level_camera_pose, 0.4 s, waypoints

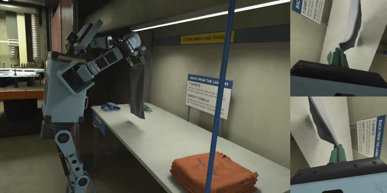R -9 55 1609, 42 86 30, 75 -51 43, 3. L -132 62 1823, 56 82 -3, -75 50 -44, 3. Base. Camera 1404, 1 20 98, 100 -6 0
R498514652542586530575449543003 L467515706556582497425550456003 B500500500

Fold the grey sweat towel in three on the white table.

R498514652542586530574449543000 L467515706556582497425550456002 B500499500
